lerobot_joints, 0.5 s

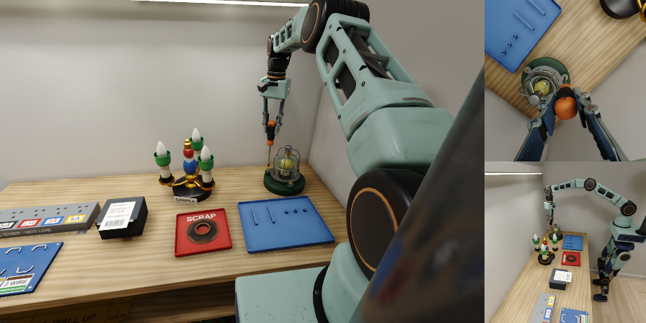R joints 8 60 10 45 -9 75 -148, 706 -46 247, 1 0 -100, 53 85 0, 31. Torso joints 454. Base. Camera -87 187 580, 85 -13 -51, -14 -99 2
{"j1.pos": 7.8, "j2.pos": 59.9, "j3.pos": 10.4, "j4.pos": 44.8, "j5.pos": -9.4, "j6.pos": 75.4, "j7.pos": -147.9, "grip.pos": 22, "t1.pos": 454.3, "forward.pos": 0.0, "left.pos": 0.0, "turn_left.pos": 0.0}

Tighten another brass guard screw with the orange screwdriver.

{"j1.pos": 7.8, "j2.pos": 61.7, "j3.pos": 10.4, "j4.pos": 42.4, "j5.pos": -9.3, "j6.pos": 76.5, "j7.pos": -147.9, "grip.pos": 0, "t1.pos": 454.3, "forward.pos": 0.0, "left.pos": 0.0, "turn_left.pos": 0.0}
